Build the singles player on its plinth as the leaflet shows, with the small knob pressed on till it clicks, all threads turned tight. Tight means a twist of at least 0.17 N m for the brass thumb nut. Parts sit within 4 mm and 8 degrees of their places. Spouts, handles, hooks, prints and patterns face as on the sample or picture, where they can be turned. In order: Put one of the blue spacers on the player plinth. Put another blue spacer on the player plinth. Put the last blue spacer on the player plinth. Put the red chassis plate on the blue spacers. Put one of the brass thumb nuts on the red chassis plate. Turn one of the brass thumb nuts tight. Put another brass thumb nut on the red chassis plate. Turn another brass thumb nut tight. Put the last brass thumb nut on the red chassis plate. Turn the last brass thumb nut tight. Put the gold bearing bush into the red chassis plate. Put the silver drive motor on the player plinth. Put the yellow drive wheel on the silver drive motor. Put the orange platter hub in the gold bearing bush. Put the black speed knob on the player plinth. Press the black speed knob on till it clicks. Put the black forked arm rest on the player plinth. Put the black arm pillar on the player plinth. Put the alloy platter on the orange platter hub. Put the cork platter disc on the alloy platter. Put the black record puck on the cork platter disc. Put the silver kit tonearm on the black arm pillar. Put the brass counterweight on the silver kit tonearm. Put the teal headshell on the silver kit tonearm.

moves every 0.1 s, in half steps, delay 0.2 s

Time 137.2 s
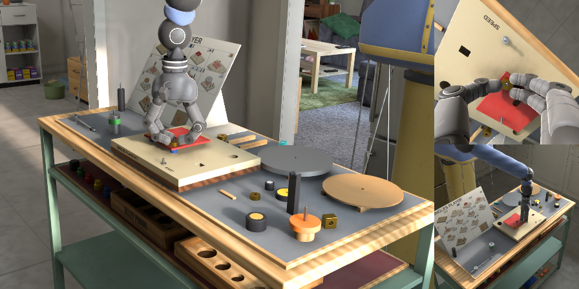C519 R477603551499600501406499534012t500481658i515514660m485516661e485455642

R504498501500602502500i500495498
R504498501500602502500t500506497i500494497m500493496
R504500501498602500500t500507497
R504500501498602500500m500492496e494538511
R505500503500600500500t500508496i500493496
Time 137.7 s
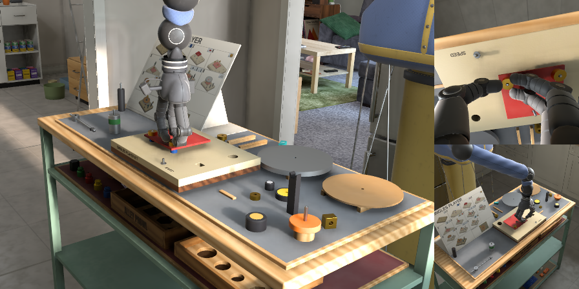C519 R477603551499600501467499594012t500481658i515515660m485516660e482465647

R506500501500594500500e497526505
R506500501500588500500e498516502
R506500501500588500500
R506500501500592500500
R506500501500596500500
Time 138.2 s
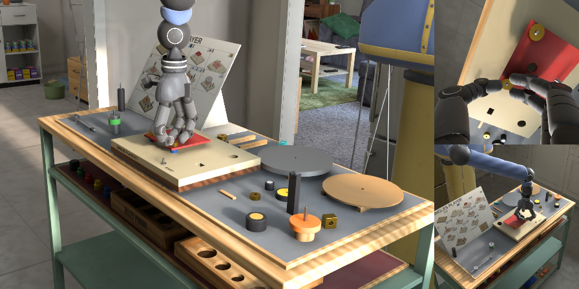C519 R477603551499600500554500584012t500481658i515514660m485516660e481471650

R506500501500598500500e498532502
R506500501500596500500
R506500501500598502500
R506500501500596502500
R506500501500596500500e498528502
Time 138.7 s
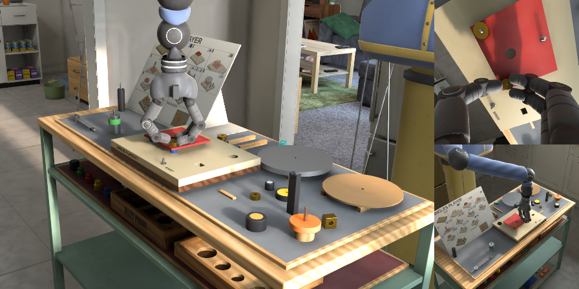C519 R477603551499600501599501510011t500481658i515514660m485516660e480478652

R506500499498596500500
R506500499500596500500
R506500499500596500500e502528500
R506500499498596500500
R504500499498596500500
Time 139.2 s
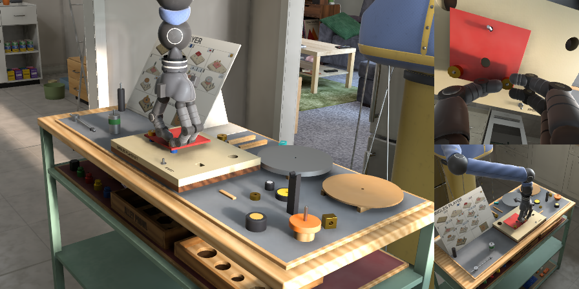C519 R477603551499600501569501427011t500481658i515514660m485515660e480486654

R504500501500596500500e500526502
R504500499500598500500
R504500499500596502500
R504500499500596502500e503522504
R504500499498596500500
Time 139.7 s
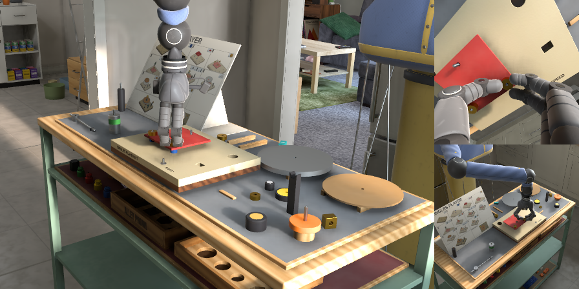C519 R478603551500600501484501401011t500481658i515514660m485516660e480492655

R504500499498596500500
R502500502500566502500
R502500502500528502500
R502500502500506500500
hold
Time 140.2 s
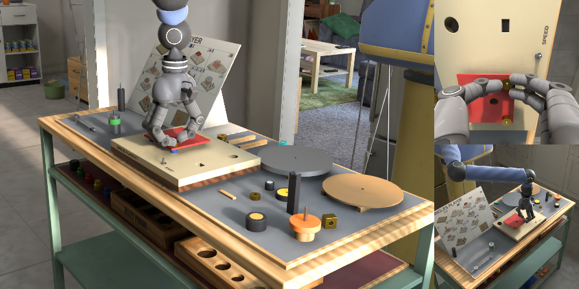C519 R478603551499600501417500445011t500481658i515514660m485516661e480497656

Rt500508497i500494497
Rt500503499i500497499m500496499e499492496
R502500502500494500500t500499500i500501500m500501500e499484492
R502500502500488500500t500498500i500502500m500502500e499478492
R502500502500480500500t500496500i500503500m500504500
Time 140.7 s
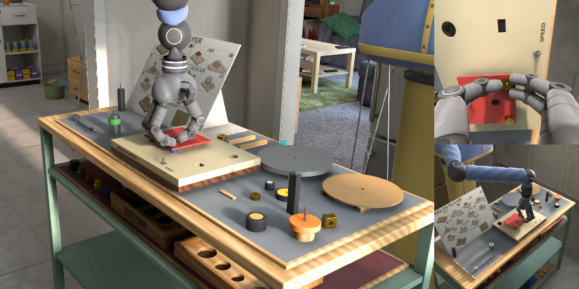C519 R478603551499600501415500447011t500481658i515514660m485516661e480497656

R502498500500456500500i500503500
R504498499500426500500t500499500
R504496499500410500500i500503500m500502500
R504496499500404500500
R504494497500406500500m500500499
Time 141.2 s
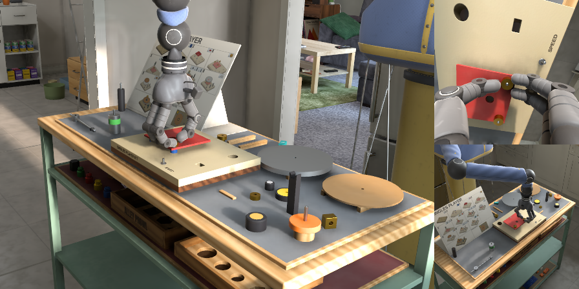C519 R478604551499600501438500422019t500478658i515518660m485519661e480492656

R504496499502406500500e501482492
R502498500502406500500
R502496500500404500500e498476490
R502496500500402500500
R502496500500402500500
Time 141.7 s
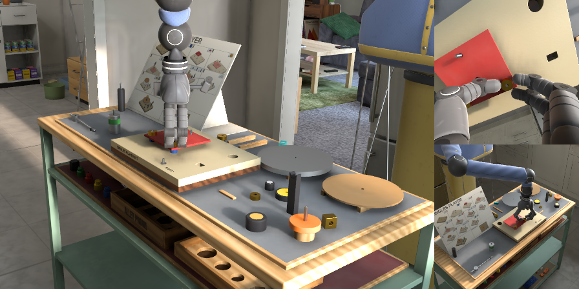C519 R478604551499600501522501403019t500478658i515520660m485520660e480487654

R504496499502400500500e500480488
R502496500502400500500
R502496498500402500500e502476490
R504500499500400500500
R504496499500402500500e502474490
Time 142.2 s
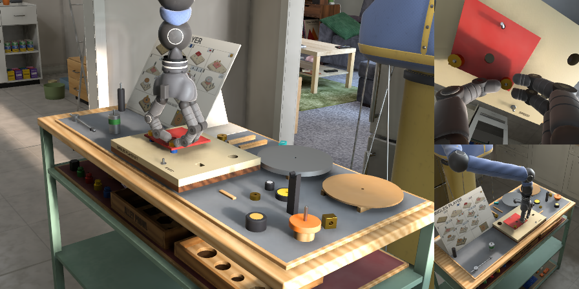C519 R478603551499600501592501461019t500478658i515520660m485520660e480480652

R504496501502400500500
R504496499502402500500
R504498499500400500500e506474485
R502498500500402500500
R504494499500402500500
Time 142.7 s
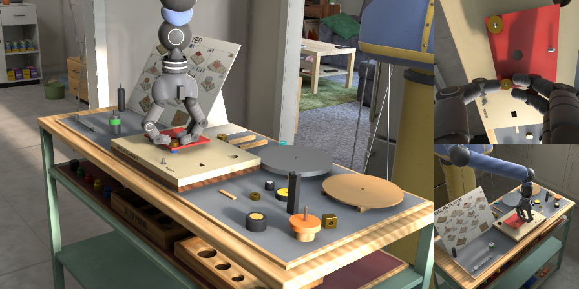C519 R478603551499600501586500551019t500478658i515520660m485520660e481472649

R504494499500402500500
R502498500502400500500e509472476
R502498500502400500500
R502496498500400500500
R504496499500402498500e511470478
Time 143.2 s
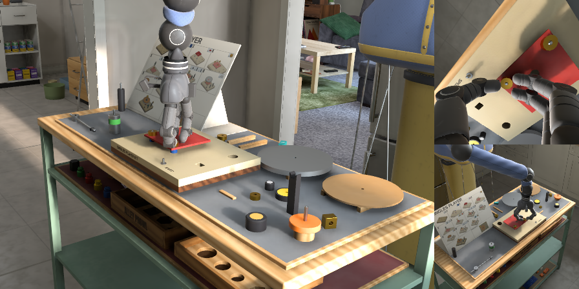C519 R478604551499600501509499600019t500478658i515520660m485520660e483463646

R502494500500402500500
R504496499500402500500
R504498499502410500500
R502496500500448500500
R504496499500482500500
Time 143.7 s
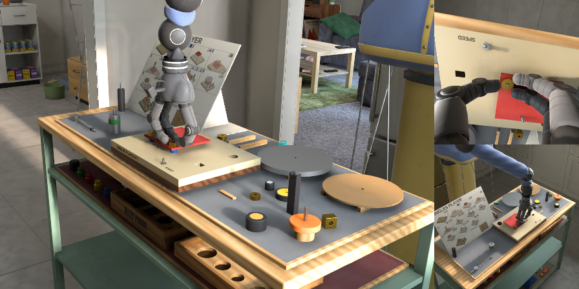C519 R478603551499600501425499566019t500478658i515520660m485520660e486454641

R504498501500498500500
hold
Rt500505500i500495500m500495500
R502496500500504500500
R502496500500506500500i500495500m500495500e494520503
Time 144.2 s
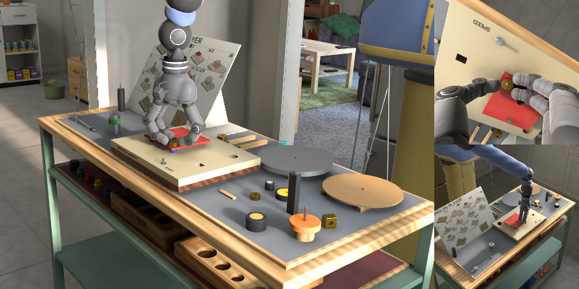C519 R478603551499600501411499546019t500478658i515520660m485520660e487451639

R502498500500512500500t500499500i500500501m500495500
R502498500500526500500m500495500
R502498500500558502500t500502499i500497499m500498499
R504498499500586502500t500508497i500494497m500496497
R504498499498596500500t500511494i500490495m500492494
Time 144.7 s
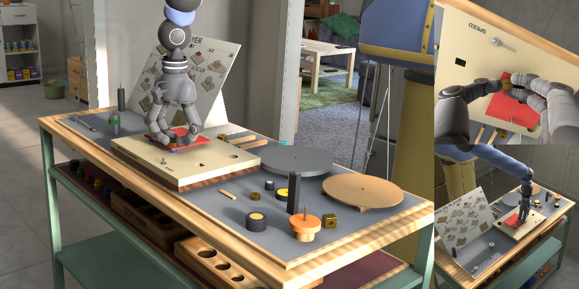C519 R478603551500600501417499556012t500481658i515516661m485514661e485454641

R504498501498600500500t500511494i500490495m500490494
R502498502500600500500i500490494e492538511
R504498501500598500500
R504498501500600502500
R504498501500600500500
